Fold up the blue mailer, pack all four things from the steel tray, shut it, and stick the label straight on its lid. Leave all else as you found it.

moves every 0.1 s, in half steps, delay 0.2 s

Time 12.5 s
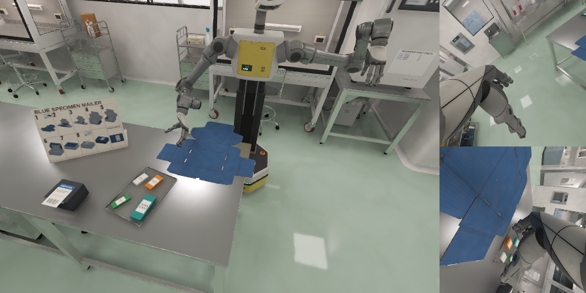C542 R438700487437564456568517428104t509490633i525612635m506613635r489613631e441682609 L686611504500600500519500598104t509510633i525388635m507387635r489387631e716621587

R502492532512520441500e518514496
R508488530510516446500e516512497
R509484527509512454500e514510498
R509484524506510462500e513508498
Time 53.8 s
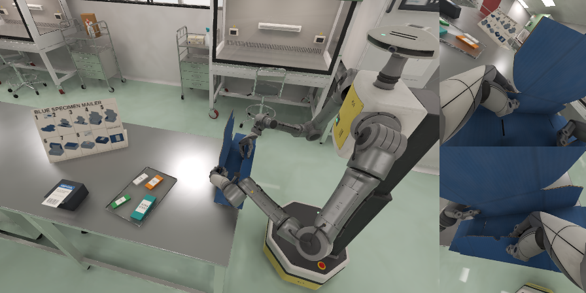C542 R545716467504557418411540523000t518544634i525559635m507556635r488556630e652701512 L508711440523534591597496477000t517458633i525444635m505443636r489440630e585680328

R526492494508500534500t493524489 L495500504496496487500t496479491m496514492
R528494493508498536500t492524489i498486494 L494500505496494482500t496479491r500502499
R528494493510498535500t492524489m499492496 L492498506495492480500t496479491
R528496493508500536500t492524489 L492500506492492479500t496479491m501512493
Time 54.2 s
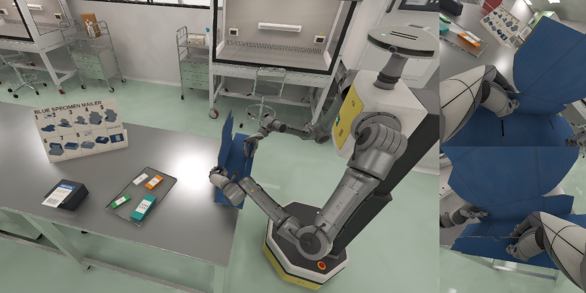C542 R550713467489561422404515525000t518545633i525559635m506557635r488556630e665703508 L507711440523534591597491479000t517458633i524445635m508444635r489441631e585681330

R529498491508500536500t492524489i497487495 L491502504494492478500t496479491
R529500491508500534500t492524489 L491502504494492478500t495479491
R528502493508500534500t492524489r500499500 L491502504494492478500t495479491m497513492
R528504493508500534500t492524489 L491502504492490479500t495479491i499508496
